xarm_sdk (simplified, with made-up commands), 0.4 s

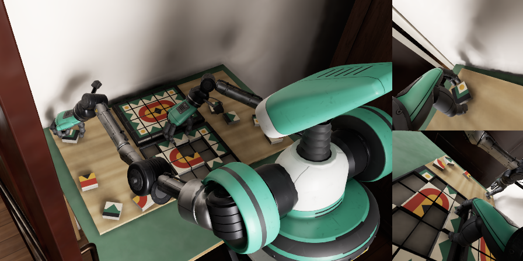R 539 71 47, 1 2 -100, 1 100 2, 45, tips 15 16 124, 24 76 125, 6 76 125, -10 42 56, -22 41 51. L 737 393 32, 7 0 -100, -57 -82 -4, 57, tips 15 -10 125, 24 -82 125, 6 -82 126, -10 -40 66, -21 -40 60. Base. Camera -258 570 1070, 56 -40 -72, -52 -85 7
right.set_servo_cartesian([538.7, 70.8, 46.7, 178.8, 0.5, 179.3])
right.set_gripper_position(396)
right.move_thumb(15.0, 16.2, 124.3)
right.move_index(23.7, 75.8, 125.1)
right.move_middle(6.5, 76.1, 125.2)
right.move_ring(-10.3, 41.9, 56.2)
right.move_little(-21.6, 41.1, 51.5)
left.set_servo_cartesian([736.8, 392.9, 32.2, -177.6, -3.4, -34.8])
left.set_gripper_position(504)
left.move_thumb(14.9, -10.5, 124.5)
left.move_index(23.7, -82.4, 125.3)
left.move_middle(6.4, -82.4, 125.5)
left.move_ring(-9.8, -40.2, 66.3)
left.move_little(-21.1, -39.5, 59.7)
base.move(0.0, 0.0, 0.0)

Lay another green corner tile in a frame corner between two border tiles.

right.set_servo_cartesian([538.8, 70.8, 44.1, 178.7, 0.5, 179.2])
right.set_gripper_position(268)
right.move_thumb(16.5, 32.2, 121.8)
right.move_index(23.1, 67.6, 124.2)
right.move_middle(6.3, 68.7, 123.5)
right.move_ring(-10.5, 42.1, 55.7)
right.move_little(-21.1, 41.1, 51.6)
left.set_servo_cartesian([736.4, 392.3, 27.8, -177.5, -3.5, -34.8])
left.set_gripper_position(493)
left.move_thumb(14.8, -13.0, 124.5)
left.move_index(23.7, -80.0, 125.3)
left.move_middle(6.4, -80.0, 125.5)
left.move_little(-20.9, -39.5, 59.8)
base.move(0.2, 0.0, 0.0)
